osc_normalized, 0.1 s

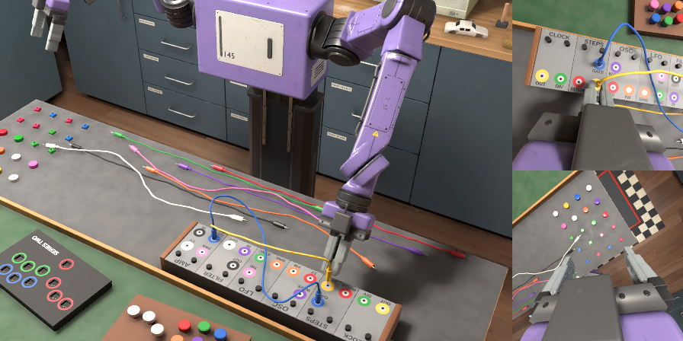R 353 -482 259, 39 -18 -90, -43 -90 0, 94. L 600 442 85, 58 -2 -82, -4 -100 0, 10. Base. Camera 1394 691 972, -70 -37 -62, -46 89 0

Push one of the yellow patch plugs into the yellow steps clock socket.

[0.000, 0.000, 0.000, 0.000, 0.000, 0.000, -1.00, 0.000, -0.002, -0.014, 0.000, 0.000, 0.000, 1.00, 0.000, 0.000, 0.000]
